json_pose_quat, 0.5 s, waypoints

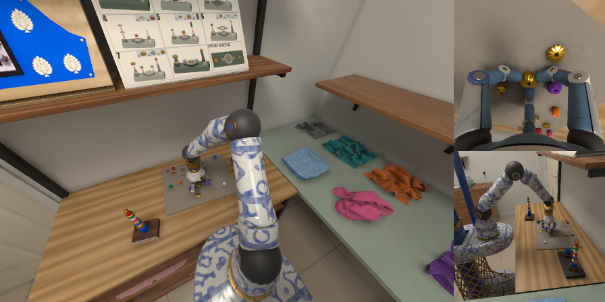R 496 51 791, 0 0 -100, 17 99 0, 25, tips 0 -22 133, 17 10 134, -17 10 134. Base. Camera 14 115 1501, 65 -32 -69, -44 -90 0
{"arm": {"position": [0.496, 0.051, 0.791], "rotation": [0.000, 0.086, 0.996, -0.002], "gripper": 0.025, "thumb": [0.000, -0.022, 0.133], "index": [0.017, 0.010, 0.134], "middle": [-0.017, 0.010, 0.134]}, "base": [0.000, 0.000, 0.000]}

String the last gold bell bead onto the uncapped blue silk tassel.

{"arm": {"position": [0.498, 0.044, 0.821], "rotation": [0.000, 0.090, 0.996, -0.002], "gripper": 0.010, "thumb": [0.000, -0.020, 0.130], "index": [0.012, 0.007, 0.130], "middle": [-0.012, 0.007, 0.129]}}
